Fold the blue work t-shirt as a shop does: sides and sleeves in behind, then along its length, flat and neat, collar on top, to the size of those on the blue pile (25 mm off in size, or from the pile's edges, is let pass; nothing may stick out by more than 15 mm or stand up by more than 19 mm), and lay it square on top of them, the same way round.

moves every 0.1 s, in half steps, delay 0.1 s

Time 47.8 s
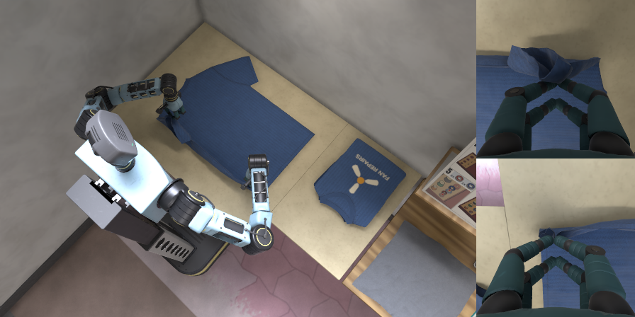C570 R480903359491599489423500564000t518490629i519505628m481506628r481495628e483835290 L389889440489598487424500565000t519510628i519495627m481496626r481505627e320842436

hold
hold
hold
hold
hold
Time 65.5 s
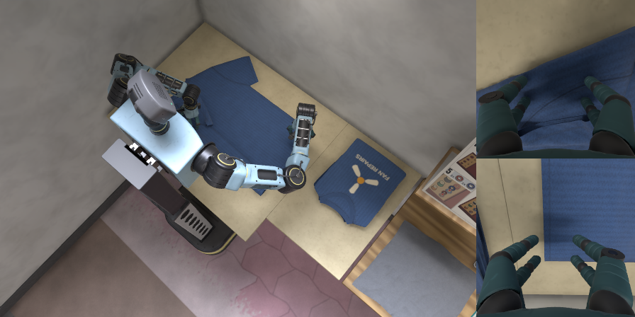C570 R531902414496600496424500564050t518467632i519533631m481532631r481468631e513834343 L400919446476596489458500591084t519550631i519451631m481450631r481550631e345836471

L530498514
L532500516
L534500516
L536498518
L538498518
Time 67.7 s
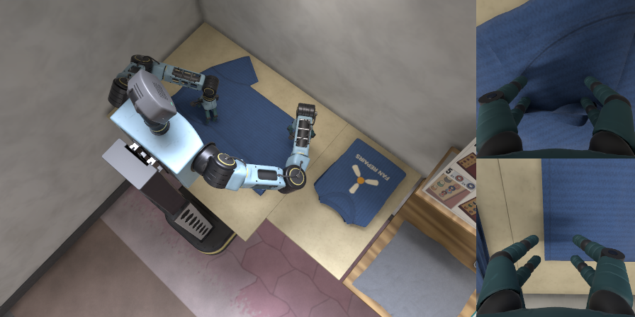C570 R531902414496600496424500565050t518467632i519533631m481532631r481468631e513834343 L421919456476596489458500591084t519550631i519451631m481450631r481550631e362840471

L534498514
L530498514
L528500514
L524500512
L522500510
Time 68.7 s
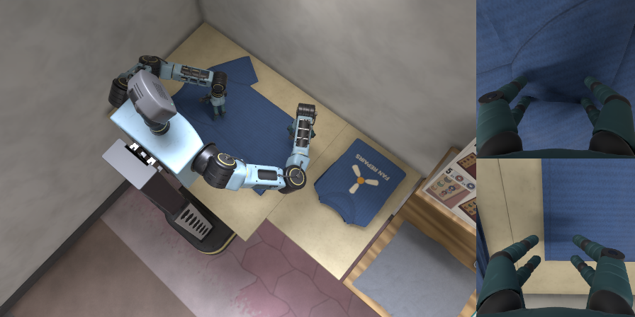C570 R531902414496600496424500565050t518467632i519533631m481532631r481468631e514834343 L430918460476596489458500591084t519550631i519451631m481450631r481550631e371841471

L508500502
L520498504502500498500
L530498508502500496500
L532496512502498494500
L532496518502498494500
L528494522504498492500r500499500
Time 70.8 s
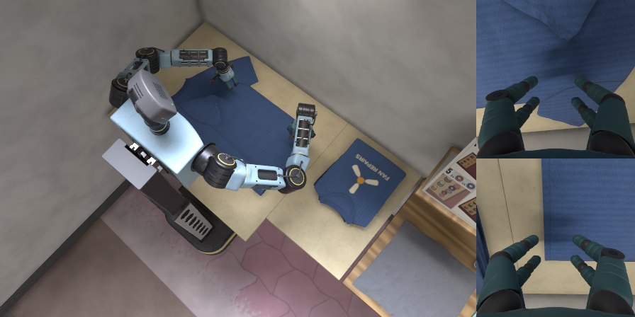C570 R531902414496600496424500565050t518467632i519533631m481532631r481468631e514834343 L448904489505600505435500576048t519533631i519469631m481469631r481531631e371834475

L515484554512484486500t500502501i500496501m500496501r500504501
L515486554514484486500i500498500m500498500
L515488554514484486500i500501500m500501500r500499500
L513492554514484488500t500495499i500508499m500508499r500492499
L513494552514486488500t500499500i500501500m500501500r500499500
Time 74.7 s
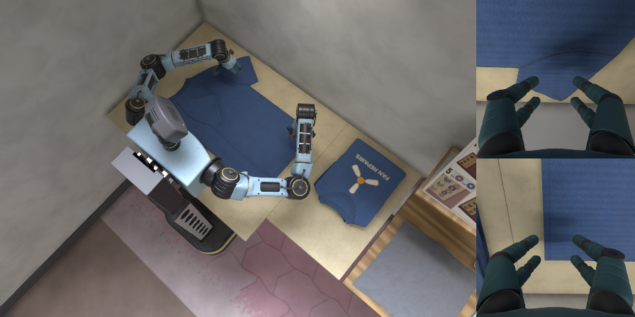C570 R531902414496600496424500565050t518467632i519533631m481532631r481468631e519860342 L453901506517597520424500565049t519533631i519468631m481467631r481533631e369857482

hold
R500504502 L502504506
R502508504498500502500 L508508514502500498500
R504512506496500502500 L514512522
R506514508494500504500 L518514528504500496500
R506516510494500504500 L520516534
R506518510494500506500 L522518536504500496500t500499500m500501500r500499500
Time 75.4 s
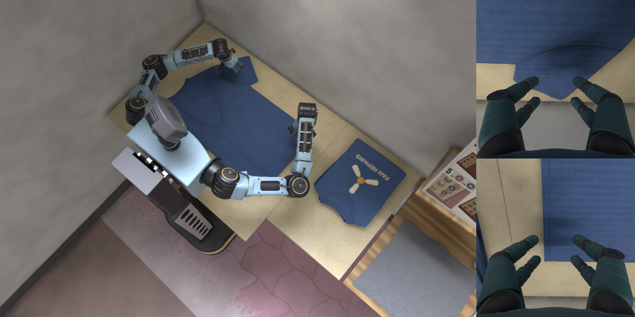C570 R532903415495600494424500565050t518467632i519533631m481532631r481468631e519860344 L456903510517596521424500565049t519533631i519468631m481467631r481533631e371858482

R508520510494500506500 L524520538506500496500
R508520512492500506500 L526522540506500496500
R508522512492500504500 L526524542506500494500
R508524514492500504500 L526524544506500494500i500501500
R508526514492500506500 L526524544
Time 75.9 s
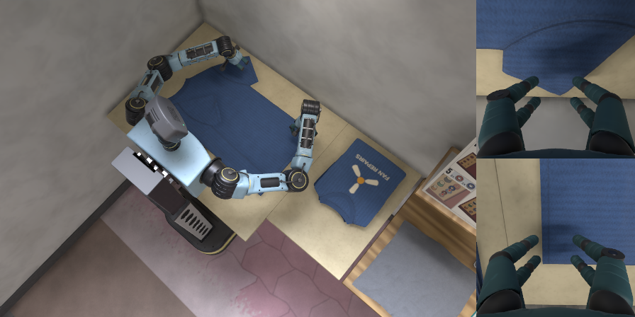C570 R534908417490599489424500565050t518467632i519533631m481532631r481468631e518861349 L461907518520595523424500565048t519532631i519468631m481468631r481532631e377858481

R508524514492500506500 L526524542506500496500
R508524512494500506500 L526526542506498496500
R508524510494500504500 L524526540506498496500t500499500i500502500m500502500r500498500
R506524510494500504500 L524526536506500496500i500501500m500501500r500499500
R506524510494500504500 L522524534506500496500
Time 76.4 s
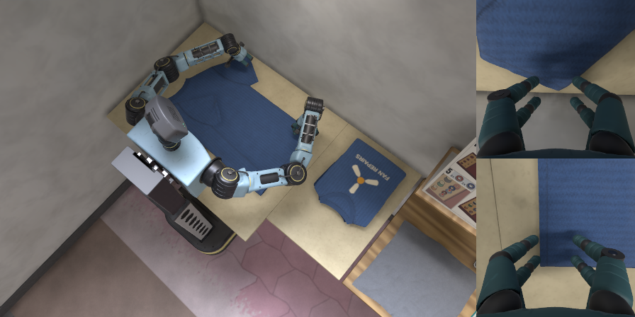C570 R535913420486598484424500565050t518467632i519533631m481532631r481468631e517862356 L467912526522594526423500564047t519532631i519469631m481468631r481532631e384859479

R506524510494500504500 L518524530504500496500
R504524508 L514522526504500496500
R502520504 L510520516
R500516502 L504516506
R500512498500500500500 L500514502
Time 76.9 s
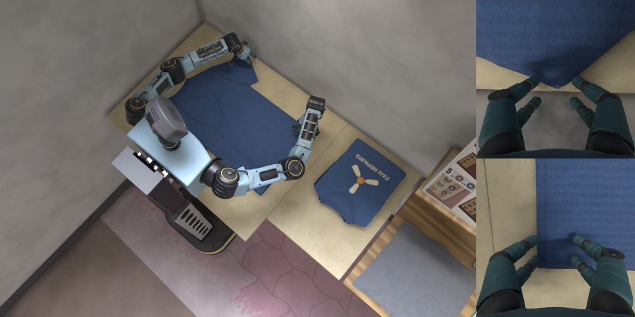C570 R537918422484597480424500565050t518467632i519533631m481532631r481468631e515862362 L470917532524593528424500565046t519531631i519469631m481469631r481531631e391859477

R498512498 L498512498
R498512498 L498512498
R498512498 L498510498
hold
hold
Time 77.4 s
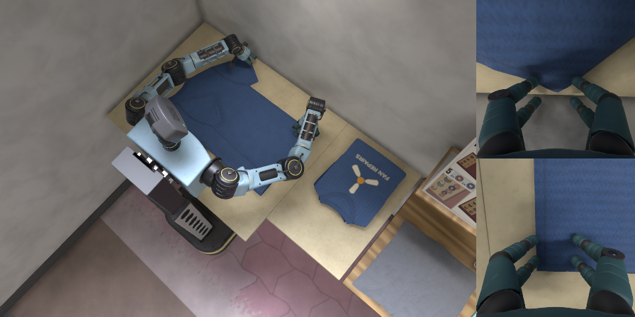C570 R537920422484597481424500565050t518467632i519533631m481532631r481467631e515863362 L471919532524593528424500565046t519531631i519469631m481469631r481531631e392859476

Rm500501500 L498504498i500499500
Rr500499500
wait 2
R498504500498500502500t500503500i500496500m500497500r500504500 Lt500496499i500506499m500507499r500493499
R496502502496500502500t500508498i500489498m500489498r500512498 Lt500487497i500519496m500519495r500481495
Rt500506499i500492499m500492499r500508499 Lt500476492i500535487m500535486r500465486
R496502502494500502500t500515496i500479494m500478495r500522494 Lt500467486i500546474m500545474r500455474
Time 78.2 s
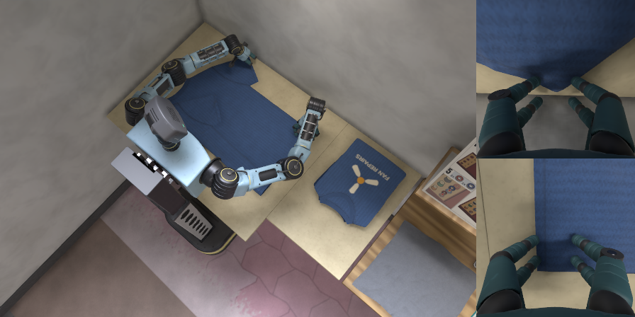C570 R537920422483597481424500564044t518470631i519530631m481531631r481470631e514863363 L471919532524593528424500565038t519528630i519473630m481474630r481526630e393859476

Rt500499501i500502501m500500501r500498501 Lt500477491i500532483m500531484r500469484
R496502500496500504500t500498501i500502501r500497501 L498498498t500488496i500516492m500516492r500483492
R498500498496500504500t500495502i500508503m500507503r500491503 Lt500494500i500508498m500509498r500491498
R496502500496500504500t500500501i500501501m500503502r500498501 Lt500504503i500494504m500495504r500505504
R496502500t500506499i500492499m500495500r500507499 L500500498t500511504i500483506m500484506r500516506
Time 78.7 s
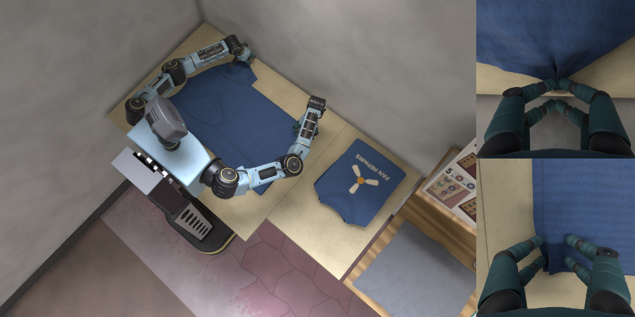C570 R536920422481596478424500564034t518474631i519524630m481523630r481477630e514863365 L471920532524593528424500564000t519511626i519495624m481494625r481505625e392860476

R496502502496500502500t500512497i500482495m500485496r500517495 Lt500511504i500483506m500485505
R496502500494500502500t500520493i500471488m500473489r500530488 Lt500511504i500483506
R496502500494500504500t500519492i500472487m500472487r500528487 Lt500506503m500496502r500504502
R496500502t500494503i500511504m500509504r500490504 Lt500503501i500496502m500501500r500499500
R496500502496500504500r500486506 Lt500494498i500510497m500511497r500489497
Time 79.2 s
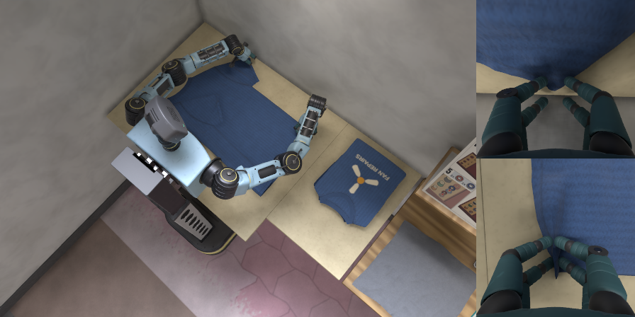C570 R536920423479595475424500564000t518489627i519505625m481510627r481492626e513862368 L471919532524593529424500564024t519521631i519480631m481480631r481520631e393859475

R496500502496500502500t500489505i500519507m500513506r500484507 Lt500484494i500524490m500524490r500476490
R496500502496500502500t500497502i500506503m500508504r500493503 L498506498t500476489i500535481m500534481r500466481
R496502502496500502500t500507498i500489497m500494499r500507498 Lt500474486i500536475m500535476r500465476
R496504500496500504500t500516493i500475490m500481492r500520491 Lt500484492i500523486m500523486r500477486
Rt500524489i500465481m500469483r500533482 Lt500489496i500516492m500515492r500485492
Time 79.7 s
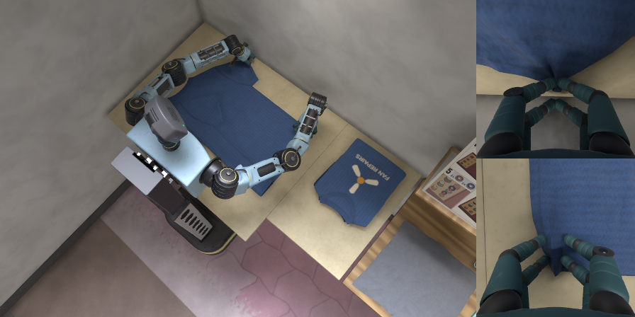C570 R535919424478594473424500565021t518481632i519518631m481516630r481483631e512861371 L471920532524593528424500564000t519510627i519494626m481495626r481505626e393860475

R496502500t500523487i500466477m500467477r500534477 Lt500494499i500509497m500508497r500492497
R496500500498500500500t500521488m500468477r500532477 Lt500489496i500515492m500515492r500485492
Rt500522487i500469476m500466475r500534475 Lt500485493i500521488m500521488r500479488
R496502500t500523486i500467474m500465473r500535473 Lt500482490i500526483m500525483r500474483
R494502500 L500502498t500479488i500529480m500529480r500471479
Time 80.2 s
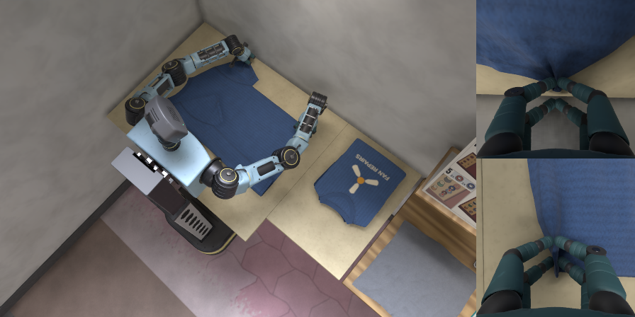C570 R535920424476593472424500564000t518490628i519505627m481508628r481492628e511861372 L471920532524593528424500564000t519510628i519494627m481495627r481505627e393860475

Rt500524486 Lt500476486i500532476m500532476r500468475
R494502500 Lt500475484i500534473m500533473r500467473
Rm500464472r500536472
R496502502
R496502500
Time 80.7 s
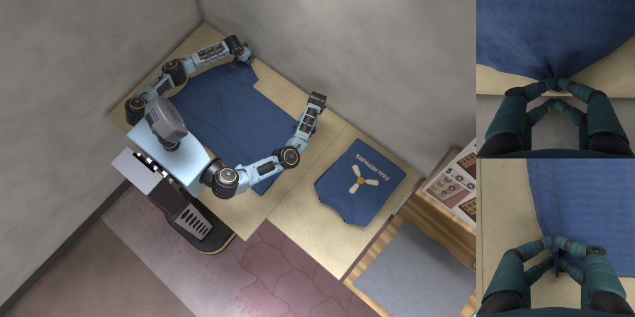C570 R535920424477593472424500564000t518490628i519505627m481508628r481492628e511861373 L471920532524593528424500564000t519509628i519494627m481495627r481505627e393860475

Ri500467473
hold
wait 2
R496496498502500498500 L496484496
R496488494506500496500 L494466494
R494482492508500494500 L490450492t500477486i500531476m500531476r500469476
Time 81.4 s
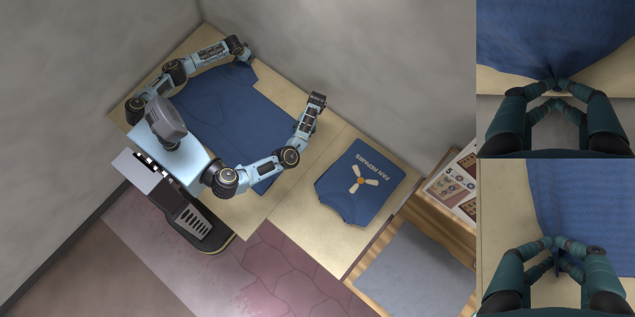C570 R534920424477593472424500564000t518490628i519505627m481508628r481492628e511861372 L471920532524593528424500565000t519509628i519494627m481495627r481505627e393860475

R492478488510500492500 L486444488t500482491i500525484m500524484r500475484
R492478488510500492500 L484444486t500487494i500518490m500517490r500483490
R492478488512500490500 L484446486t500490496i500514493m500513493r500487493
R492478488512500490500 L484448486t500487494i500518490m500518490r500482489
R492478488512500490500 L482450484t500490496i500514493m500514493r500486493e476482514
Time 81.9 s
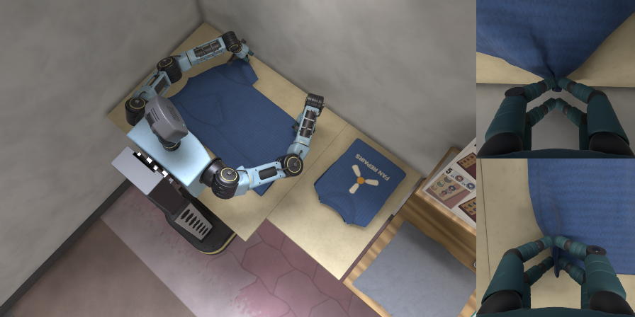C570 R534917423482596478424500564000t518490628i519505627m481509628r481492628e514863364 L469910530524593529424500564000t519510628i519494627m481495627r481505628e387858478

R490480486512500492500 L480452482500500500500
R490480486512500492500 L478454480t500487494i500519490m500519490r500481490
R490480484512500490500 L478454478500500498500t500483492i500523486m500523486r500477485
R488480484512500490500 L476454476502500498500t500480489i500527482m500527482r500473481
R488480482514500490500 L474456476t500477487i500531478m500530477r500469477
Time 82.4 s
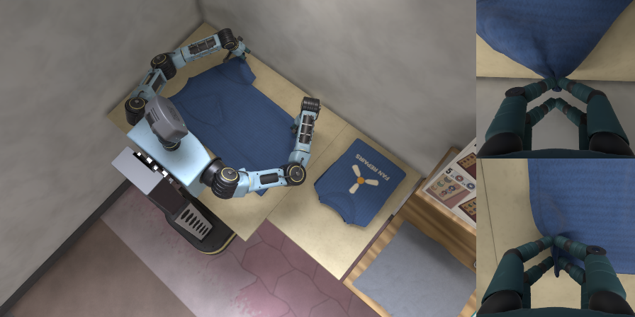C570 R532913421488598486424500564000t518490628i519505627m481509628r481492628e517863355 L465901527525592529423500564000t519510629i519494628m481495628r481505628e381855481

R486480482514500490500 L474458474t500475484i500534473m500533473r500466472
R486482482514500488500 L474460472502500498500t500474483i500535471m500534471r500465470
R486482480512500488500 L472464472
R486484482512502490500 L470466470502500498500
R484486482514500490500 L470470470
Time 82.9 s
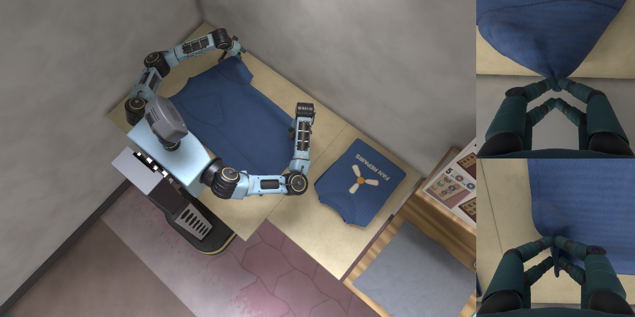C570 R530909418497600495423501564000t518490628i519505627m481509628r481492628e518863346 L461892522526592531423500564000t519509629i519494628m481495628r481505628e374854483

R484488482514500490500 L470470470502500498500
R484488480514500490500 L470474468
R484488478512500490500 L468474468502500498500t500475485i500533475m500532474r500468474
R482490478512500490500 L466476466t500480489i500527482m500526482r500473481
R482490480514500488500 L466476466502500498500t500483491i500524485m500523485r500477485
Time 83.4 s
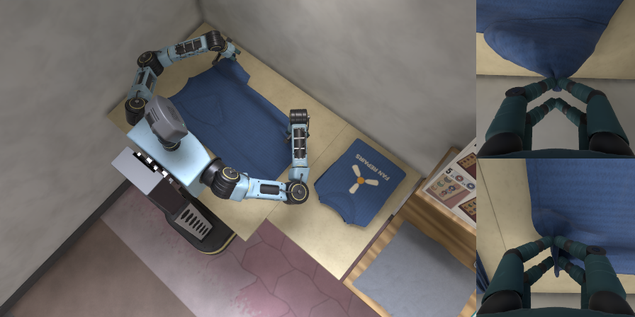C570 R528907415504600504424500565000t518490628i519505627m481509628r481492628e518863337 L455887516527591532423500564000t519509629i519494628m481495628r481505628e366853484

R482490480514500488500 L466478464t500480489i500527482m500527482r500473481
R482490478514500488500 L464478462502500498500t500477487i500531478m500530477r500470477
R480492476512500490500 L462478462t500480489i500527482m500527481r500473481
R480492476514500490500 L460480460502500498500t500477487i500531478m500530477r500470477
R478494478514500490500 L460482460502500498500t500475484i500534473m500533473r500467473
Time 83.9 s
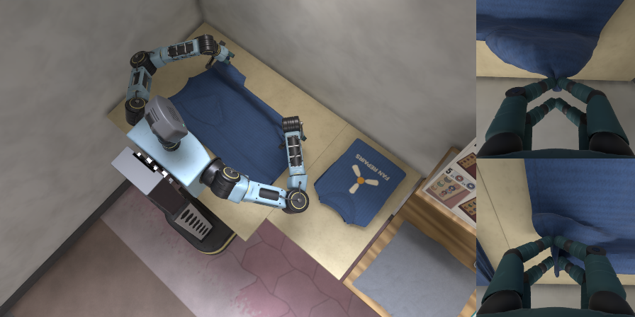C570 R524905411512598513424501565000t518490628i519505627m481509628r481492628e518860328 L448883509528590533423500564000t519509629i519494628m481495628r481505628e359852484

R480494476514500488500 L458486458502500498500t500473483i500535471m500535471r500465470
R478494476514500488500 L458486458502500498500
R478496476514500488500 L458488456504500498500
R478496476512500490500 L460490458
R484498482 L470494468
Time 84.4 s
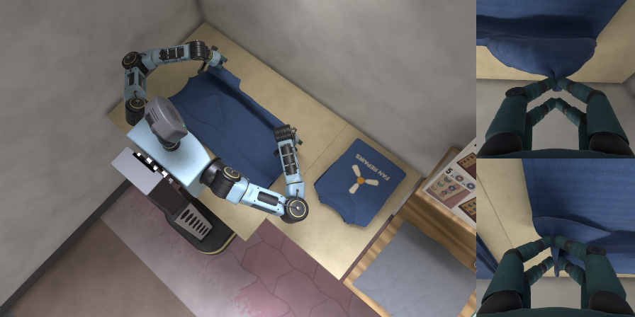C570 R521904407520595522424500565000t518491628i519505627m481509628r481492628e517856318 L441879502530589535423500564000t519509629i519494628m481495628r481505628e350851483

L482496482
R496500496502500498500 L492498492t500475485i500533475m500532474r500467474
Lt500480489i500527482m500526482r500473481
Lt500486493i500520489m500519489r500481488
R498498498 Lt500489495i500515492m500515492r500485492
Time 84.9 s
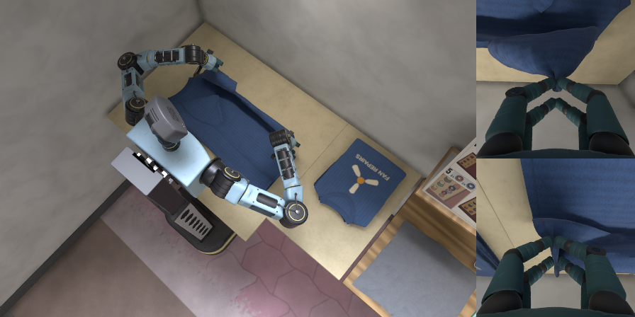C570 R519904405523594526424501565000t518491628i519505627m481509628r481492628e516854315 L437879498530588536423500564000t519509629i519494628m481495628r481505628e347851482

hold
hold
Le498494500
Li500516492
R498500498e500484500 L498500500e494484498
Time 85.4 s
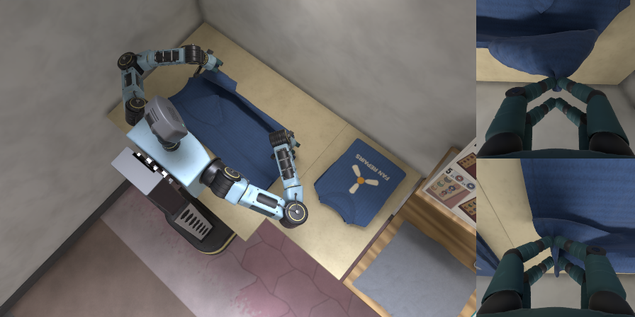C570 R519904405523594526424501565000t518491628i519505627m481509628r481492628e516854315 L437879498530588536423500564000t519510629i519494628m481495628r481505629e347850482

Re500480500 Le494480498
Re498474500 Lt500488495r500484491e494474496
Re498474502 Le494472496
Re496472502 L498500498e494470494
Re496470502 Le492466494
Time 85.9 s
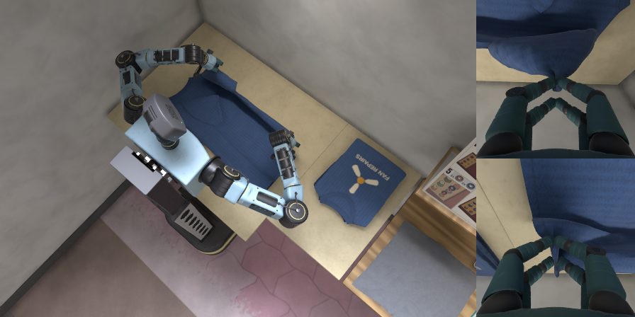C570 R519904405523594526424501565000t518491628i519505627m481509628r481492628e516849315 L437879498530588536423500564000t519510629i519494628m481495628r481505629e345845481

Re494466502 Le492464494
R498502498e494464504 Le494460494
Re494462504 Le494458494
Re494464504 Le496458494
Re494464504 Le496460494
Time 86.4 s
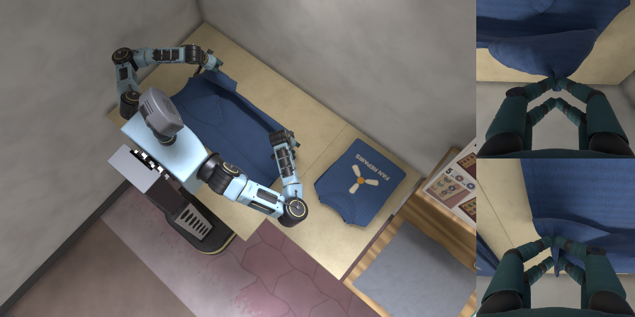C570 R519904405523594526424501565000t518491628i519505627m481509628r481492628e515843315 L437879498530588536423500564000t519510629i519494628m481495628r481505629e344839480

Re492466506 Le498462494
R500498498e492466506 Le498460494
Re492466506 Le498460494
Re492466506 Le500460494
R498498498e492468506 Le500464494
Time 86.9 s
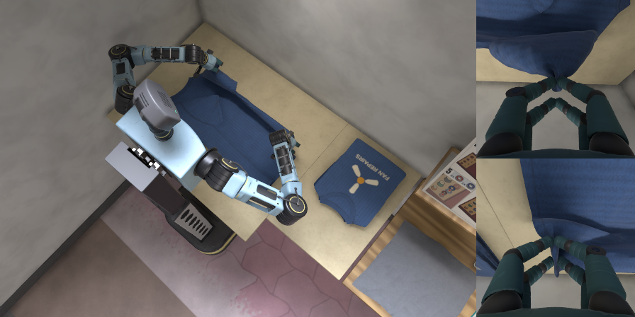C570 R519904405523594526424501565000t518491628i519505627m481509628r481492628e513836316 L437879498530588536423500564000t519509629i519494628m481495628r481505629e344831479

Re492472506 Le502468494
Re494476506 Le502474496
Re494482506 L498496498e502478496
R498496498 Le502482498
L498496498
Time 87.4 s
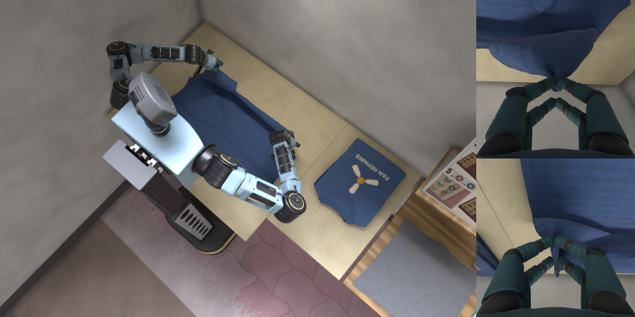C570 R519904405523594526424500565000t518491628i519505627m481509628r481492628e512831317 L437879498530588536423500564000t519509629i519494628m481495628r481505629e344825478

hold
hold
hold
hold
R502500500506500496500 L490498490502502498500
R504500502512500492500 L482498480
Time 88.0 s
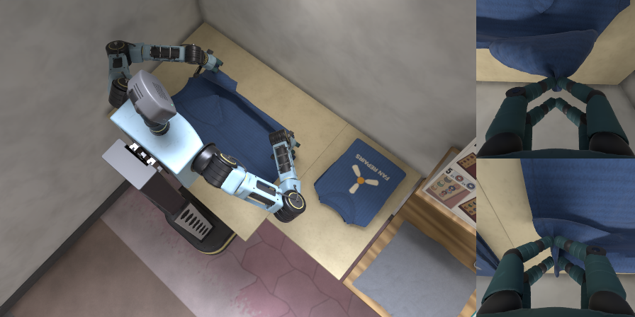C570 R519904405523594526424501565000t518491628i519505627m481509628r481492628e512830318 L437879498530588536423500564000t519509629i519494628m481495628r481505629e344823478

R504502504516500488500 L474500472504502496500
R504500504518500486500 L472502470504500496500
R504500504518500486500 L470504470504500496500
R504500504518500486500 L472504472506500496500
R504502504518500486500 L472506470506500496500
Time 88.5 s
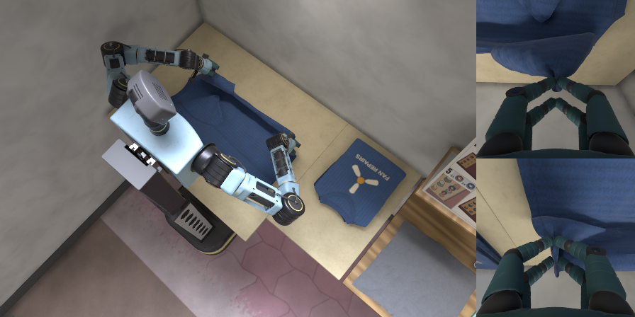C570 R520904406530589536424500565000t518491628i519505627m481509628r481492628e511829315 L432879493533587538424500565000t519509629i519494628m481495628r481505629e339822476

R502502502518500484500 L472508470506500496500
R500502502518500484500 L470508470506500496500
R500502500518500486500 L470510470506500494500
R498502498518500486500 L470510472506500494500
R498502496518500486500 L472510472506500494500
